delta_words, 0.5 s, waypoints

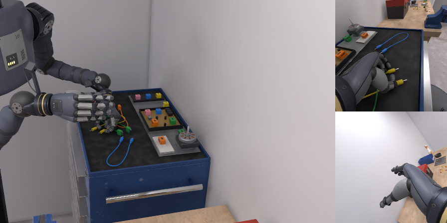R -148 463 985, 91 4 41, 40 -28 -87, 96, tips 15 -12 123, 21 106 124, 4 106 125, -13 107 122, -28 104 102. L -222 839 1451, -29 87 -39, -81 0 59, 12, tips 18 -28 106, 18 -66 108, 6 -44 75, -9 -40 66, -21 -39 60. Base. Camera 841, 3 45 89, 100 -6 0

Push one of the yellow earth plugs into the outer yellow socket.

R right 0 L down 1 tipaway 0 close 8t500495500i501505500m500500500l499500500 B500500500
